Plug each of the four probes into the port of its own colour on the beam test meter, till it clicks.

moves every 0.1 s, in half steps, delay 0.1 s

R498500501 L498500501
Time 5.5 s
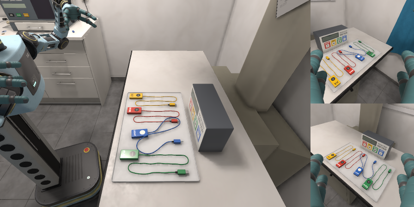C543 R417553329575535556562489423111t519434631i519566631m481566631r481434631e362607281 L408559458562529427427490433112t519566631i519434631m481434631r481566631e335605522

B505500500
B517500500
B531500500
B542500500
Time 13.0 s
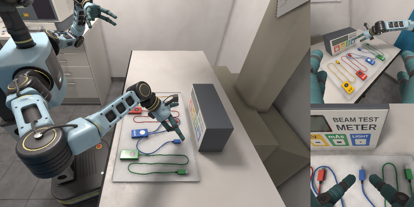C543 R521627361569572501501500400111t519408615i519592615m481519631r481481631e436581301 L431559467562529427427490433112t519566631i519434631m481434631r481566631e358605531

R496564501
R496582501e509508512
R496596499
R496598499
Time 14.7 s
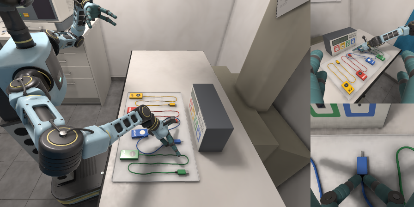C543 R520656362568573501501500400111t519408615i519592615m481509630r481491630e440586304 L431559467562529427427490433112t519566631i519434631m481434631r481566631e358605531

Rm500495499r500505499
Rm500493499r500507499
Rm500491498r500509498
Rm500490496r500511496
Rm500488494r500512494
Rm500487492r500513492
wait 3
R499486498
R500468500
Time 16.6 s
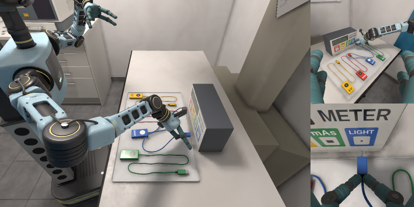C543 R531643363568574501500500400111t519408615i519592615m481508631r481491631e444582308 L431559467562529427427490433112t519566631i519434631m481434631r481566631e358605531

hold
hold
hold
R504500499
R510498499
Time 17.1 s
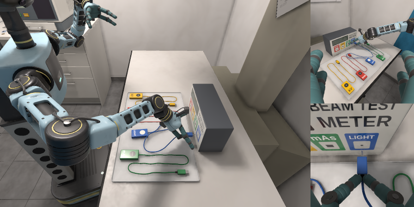C543 R532643363568573500500500400111t519408615i519592615m481508631r481491631e444582309 L431559467562529427427490433112t519566631i519434631m481434631r481566631e358605531

R515498500
R515498500
R513498501
R512498499
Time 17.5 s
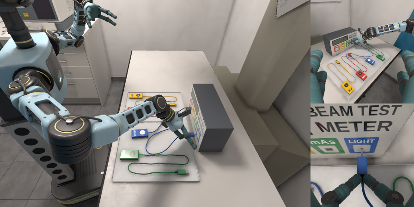C543 R535643363568574501500500400111t519408615i519592615m481508631r481492631e445582310 L431559467562529427427490433112t519566631i519434631m481434631r481566631e358605531

R512498499
R512498499
R515498500
R516500500m500496499r500504499
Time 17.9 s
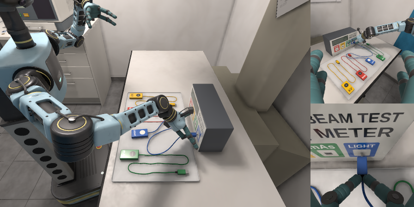C543 R537643363568574500500500400111t519408615i519592615m481508631r481492631e446582311 L431559467562529427427490433112t519566631i519434631m481434631r481566631e358605531

R516500500m500494499r500506499
R516500500m500492498r500508498
R520502499m500490497r500510497
R520504499m500488495r500511496
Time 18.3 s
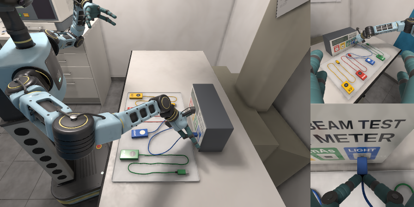C543 R538643363567574500501500400111t519408615i519592615m481508631r481492631e447582312 L430559467562529427427490433112t519566631i519434631m481434631r481566631e358605531

R516502498m500487494r500513495
hold
R510502497
R501502498
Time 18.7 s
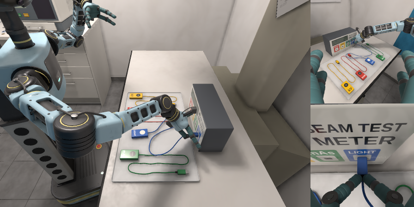C543 R539643363567574501501500400111t519408615i519592615m481509631r481492631e448582313 L430559467562529427427490433112t519566631i519434631m481434631r481566631e358605531

R495500497
R491500498
hold
hold
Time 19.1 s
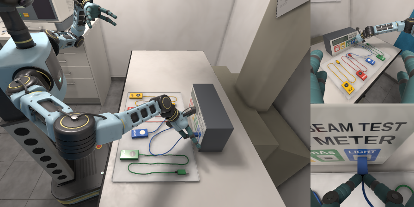C543 R539643363568574501501500400111t519408615i519592615m481509631r481492631e447582312 L431559467562529427427490433112t519566631i519434631m481434631r481566631e358605531

Rm500497498r500502498
Rm500495497r500504496
Rm500493496
Rm500492495r500506495
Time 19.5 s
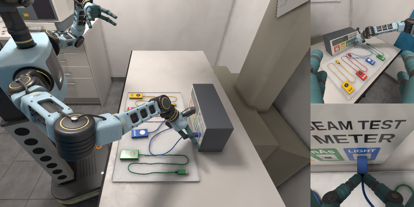C543 R538643363568573501500500400111t519408615i519592615m481508631r481491631e447582312 L431559467562529427427490433112t519566631i519434631m481434631r481566631e358605531

Rm500491495r500507495
Rm500505499r500494499
Rm500512502r500489502
Rm500513503r500489503
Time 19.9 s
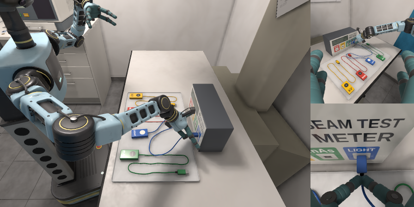C543 R538643363568573500500500400111t519408615i519592615m481505628r481493628e447582312 L431559467562529427427490433112t519566631i519434631m481434631r481566631e358605531

hold
hold
Rm500503501
hold
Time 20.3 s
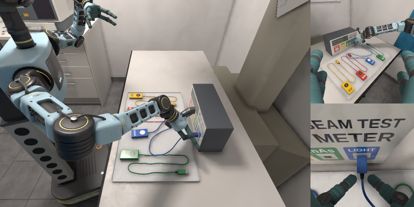C543 R538643363568573500500500400111t519408615i519592615m481517631r481483631e447582312 L431559467562529427427490433112t519566631i519434631m481434631r481566631e358605531

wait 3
R486478495
R475460484
R461450455
R452456422
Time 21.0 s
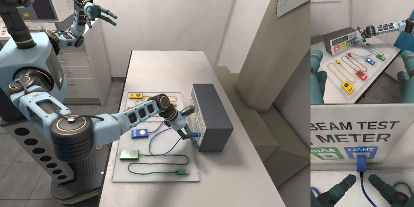C543 R537641362568573501500500400111t519408615i519592615m481518631r481482631e445582310 L431559467562529427427490433112t519566631i519434631m481434631r481566631e358605531

R448472394
R450488379500500500500
R452498372499500498500
R455508373
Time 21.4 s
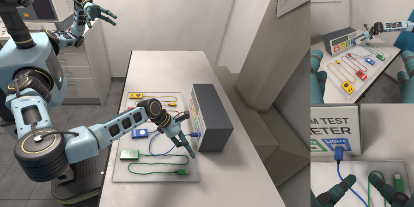C543 R528635346568573501501501400111t519408615i519592615m481518631r481482631e432583298 L431559467562529427426490433112t519566631i519434631m481434631r481566631e358605531

R461530397
R471550425
R482556457
R490548480
